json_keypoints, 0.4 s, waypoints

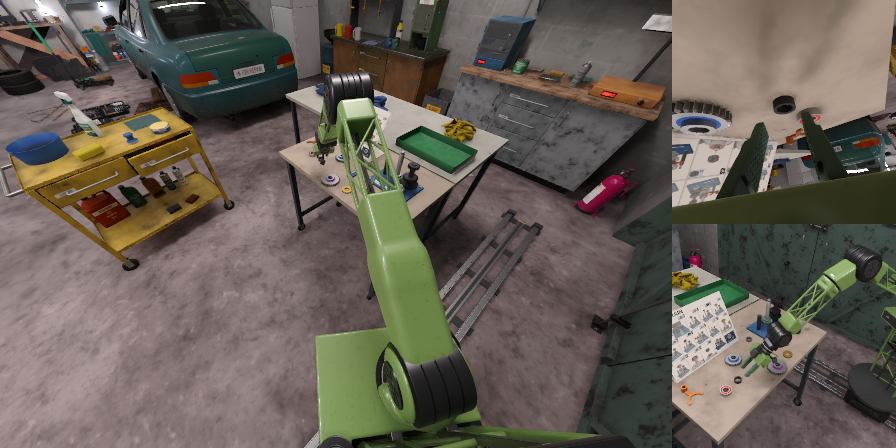R 1182 146 51, 63 8 -77, -12 99 0, 43. Base. Camera 17 187 793, 65 -7 -76, -11 -99 0
{"arm": {"points": [1106.1, 136.6, 143.6, 1186.2, 114.2, 51.5, 1178.3, 177.1, 51.2]}, "base": [0.0, 0.0, 0.000]}

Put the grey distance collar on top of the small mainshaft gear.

{"arm": {"points": [1140.2, 141.1, 100.1, 1221.3, 119.8, 8.6, 1212.8, 182.7, 8.4]}}
